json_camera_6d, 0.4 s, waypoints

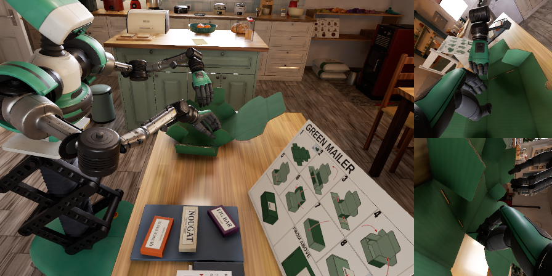R 24 -12 1048, 65 68 34, 10 -52 85, 0, tips 15 39 124, 22 51 126, 5 51 124, -13 49 122, -28 49 110. L -28 -154 1150, 13 92 37, -19 -35 92, 31, tips 15 -23 124, 21 -69 125, 4 -69 125, -12 -70 122, -27 -72 109. Base. Camera 1400, 3 -85 -52
{"right": {"position": [0.024, -0.012, 1.048], "rotation": [-0.753, 0.520, 0.404, 0.096, -0.521, 0.848], "gripper": 0.000, "thumb": [0.015, 0.039, 0.124], "index": [0.022, 0.051, 0.126], "middle": [0.005, 0.051, 0.124], "ring": [-0.013, 0.049, 0.122], "little": [-0.028, 0.049, 0.110]}, "left": {"position": [-0.028, -0.154, 1.150], "rotation": [-0.974, 0.189, -0.128, -0.189, -0.348, 0.918], "gripper": 0.031, "thumb": [0.015, -0.023, 0.124], "index": [0.021, -0.069, 0.125], "middle": [0.004, -0.069, 0.125], "ring": [-0.012, -0.070, 0.122], "little": [-0.027, -0.072, 0.109]}, "base": [0.000, 0.000, 0.000]}

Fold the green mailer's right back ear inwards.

{"right": {"position": [0.024, -0.008, 1.050], "rotation": [-0.758, 0.514, 0.403, 0.101, -0.518, 0.850], "gripper": 0.000, "thumb": [0.020, 0.072, 0.107], "index": [0.019, 0.031, 0.116], "middle": [0.005, 0.048, 0.122], "ring": [-0.011, 0.040, 0.118], "little": [-0.028, 0.049, 0.110]}, "left": {"position": [-0.068, -0.213, 1.211], "rotation": [-0.987, 0.135, 0.082, 0.009, -0.467, 0.884], "gripper": 0.030, "thumb": [0.015, -0.025, 0.125], "index": [0.021, -0.070, 0.125], "middle": [0.004, -0.069, 0.125], "ring": [-0.012, -0.070, 0.122], "little": [-0.027, -0.072, 0.109]}, "base": [0.000, 0.000, 0.001]}
